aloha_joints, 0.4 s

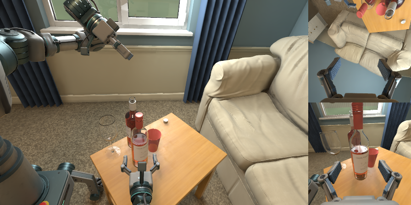R joints 62 38 -75 83 -26 45 -106, 522 -12 654, 0 99 -14, 100 0 0, 96. L joints 89 52 -41 138 67 -93 -99, 496 162 976, 72 -30 -63, 4 92 -39, 96. Torso joints 161. Camera 517 -371 1174, 10 80 -59, 99 -10 4
[1.549, 0.909, -0.718, 2.414, 1.164, -1.617, -1.720, 1.00, 1.076, 0.666, -1.311, 1.448, -0.455, 0.778, -1.853, 1.00, 0.161]

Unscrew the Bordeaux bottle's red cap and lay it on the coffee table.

[1.550, 0.910, -0.717, 2.414, 1.165, -1.617, -1.721, 1.00, 1.093, 0.642, -1.346, 1.435, -0.429, 0.755, -1.875, 1.00, 0.161]
